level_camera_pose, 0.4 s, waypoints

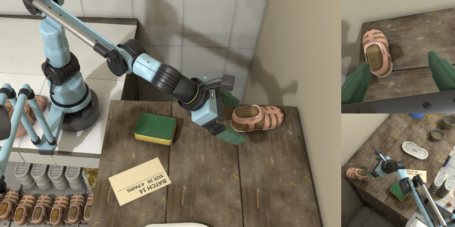R 150 678 487, 73 68 3, 2 2 -100, 94. Camera 769, 0 80 60, 100 0 0
R537670372573568503502502400094

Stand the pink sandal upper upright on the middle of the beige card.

R545677382572568514520500402094
